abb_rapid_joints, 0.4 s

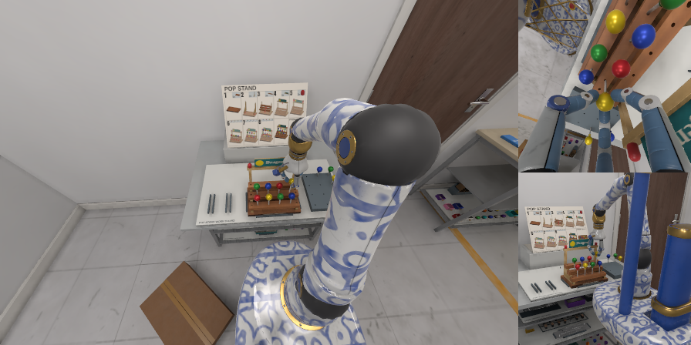R joints 8 11 7 118 -4 51 1, 435 -19 174, 0 -3 -100, 100 0 0, 22, tips 0 -18 146, 17 9 146, -17 10 146. Torso joints 518. Base. Camera 17 146 738, 64 -4 -77, -7 -100 0
MoveAbsJ [7.8,11.3,6.6,118.0,-3.6,50.8,0.8], vmax, fine, tool0;
g_MoveTo 21.9;
Set_thumb [0.0,-18.1,146.2];
Set_index [16.5,9.3,145.7];
Set_middle [-17.1,9.9,145.9];
Set_torso [518.2];
Set_base [0.0,0.0,0.0];

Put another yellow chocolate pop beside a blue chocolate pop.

MoveAbsJ [7.5,12.0,6.5,117.9,-4.2,50.6,1.4], vmax, fine, tool0;
g_MoveTo 7.2;
Set_thumb [0.0,-8.4,142.0];
Set_index [4.7,3.0,139.8];
Set_middle [-4.9,2.6,139.7];
Set_base [0.1,0.0,0.0];
